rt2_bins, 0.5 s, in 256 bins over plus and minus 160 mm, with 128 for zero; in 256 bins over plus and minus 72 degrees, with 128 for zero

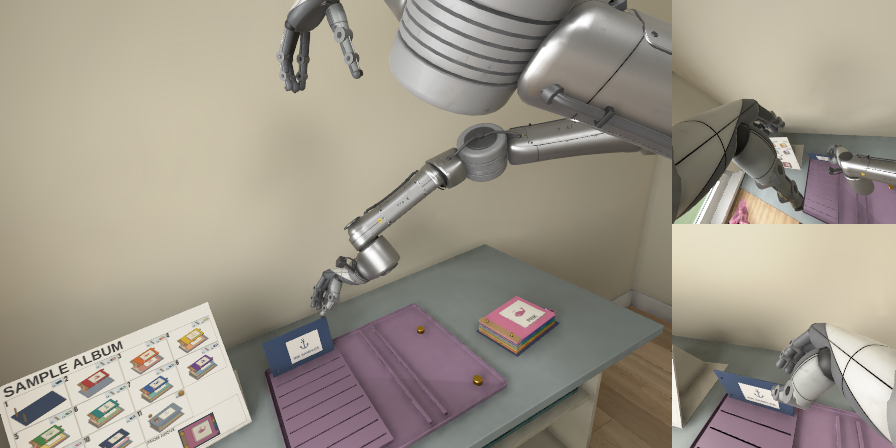R 850 51 163, 39 51 -77, 79 -62 0, 27, tips 15 29 134, 25 72 135, 6 72 136, -11 73 131. L 691 76 706, 0 0 -100, -100 0 0, 104, tips 9 10 133, 25 -112 135, 6 -113 135, -11 -113 131. Base. Camera 379 609 690, 51 -77 -38, -86 -48 -18

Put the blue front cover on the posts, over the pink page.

0 129 126 107 133 133 128 223 128 135 127 128 122 127 128 123 127 128 123 128 128 128 128 128 128 128 0 128 128 128 128 128 128 128 128 128 128 128 128 128 128 128
